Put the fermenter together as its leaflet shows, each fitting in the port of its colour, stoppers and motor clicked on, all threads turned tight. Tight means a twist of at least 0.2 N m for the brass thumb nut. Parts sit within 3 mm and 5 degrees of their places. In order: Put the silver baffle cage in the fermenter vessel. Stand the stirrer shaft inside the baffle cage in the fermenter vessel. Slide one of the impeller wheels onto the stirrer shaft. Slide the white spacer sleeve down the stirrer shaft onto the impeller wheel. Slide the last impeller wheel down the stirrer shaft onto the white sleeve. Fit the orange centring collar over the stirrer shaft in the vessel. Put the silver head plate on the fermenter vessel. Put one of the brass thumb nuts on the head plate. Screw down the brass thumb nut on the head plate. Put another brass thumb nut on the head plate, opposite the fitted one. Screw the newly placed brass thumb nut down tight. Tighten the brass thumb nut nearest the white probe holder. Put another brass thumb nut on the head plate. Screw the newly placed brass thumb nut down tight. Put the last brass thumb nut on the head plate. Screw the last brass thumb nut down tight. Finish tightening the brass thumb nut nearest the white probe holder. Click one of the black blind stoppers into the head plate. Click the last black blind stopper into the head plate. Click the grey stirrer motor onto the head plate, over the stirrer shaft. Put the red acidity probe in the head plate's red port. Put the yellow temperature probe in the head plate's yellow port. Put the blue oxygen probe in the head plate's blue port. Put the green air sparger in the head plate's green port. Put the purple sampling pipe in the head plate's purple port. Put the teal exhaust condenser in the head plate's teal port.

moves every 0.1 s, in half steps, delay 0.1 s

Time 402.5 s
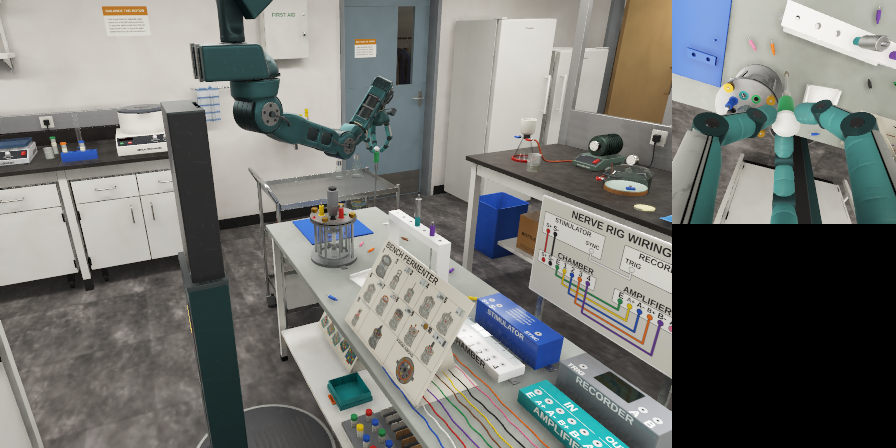C522 R536603687502600505519505402019t500484652i517510652m484509652e502586629

R418510505500492500500i473486483m527487482
R400514508499492498500i473486483m527487482
R395516508499490498500i473486483m527487482
R410516505500490500500i473486483m527487482
R433518503500494500500i473486483m527487482
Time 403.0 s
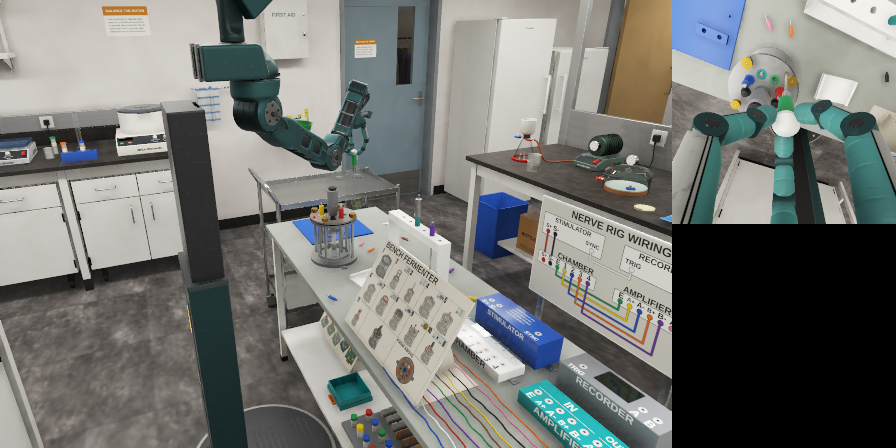C522 R512606689503600506527505404019t500484652i517510652m484509652e489597631

R463520502500496500500i473486483m527487482
R487520500i473486483m527487482
R497514499i473486483m527487482
R500506500i473486483m527487482
Ri473486483m527487482
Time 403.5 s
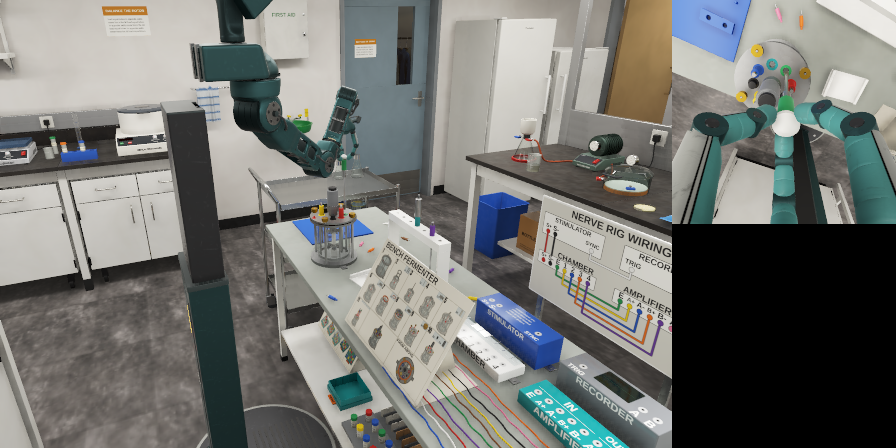C522 R507611689503600506529505404019t500484652i517510652m484509652e486601630

Ri473486482m527487482
Ri473486482m527487482
R502504499i473486482m527487482
R502510499i473486483m527487482
R500518500i473486483m527487482
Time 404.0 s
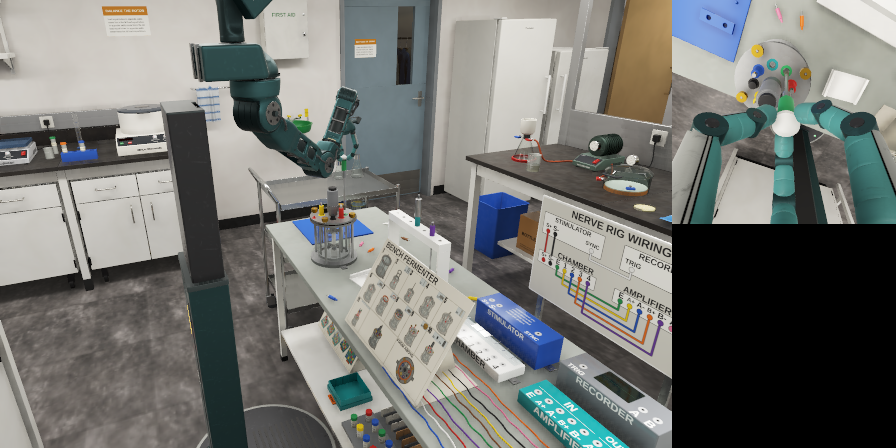C522 R507612689503600506529505404019t500484652i517510652m484509652e485601629

R500520500i473486482m527487482
R497520499i473486482m527487482
R500516500i473486482m527487482
R500512500i473486482m527487481
R500510500i473486482m527487481
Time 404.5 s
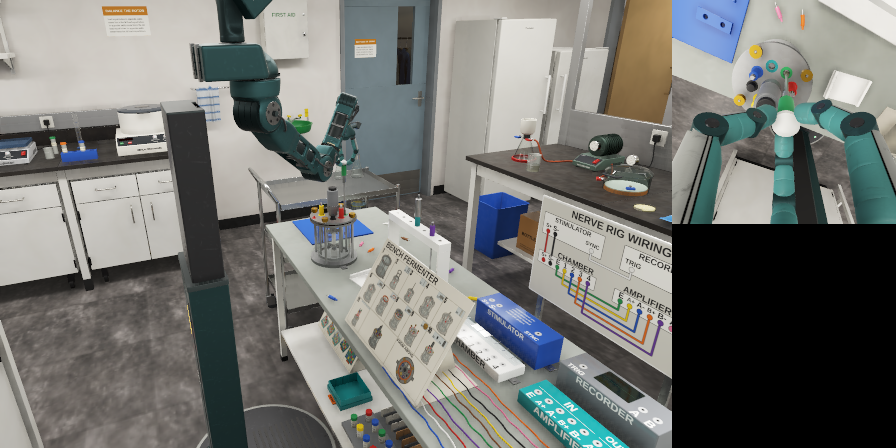C522 R507616689503600506529504404019t500484652i517510652m484509652e484604628

R500508500i473486482m527487482
Ri473486482m527487482
Ri473487482m527487482
Ri473487482m527487482
Ri473487482m527487482
R499504498i473487482m527487482
R499514498i473487482m527487482
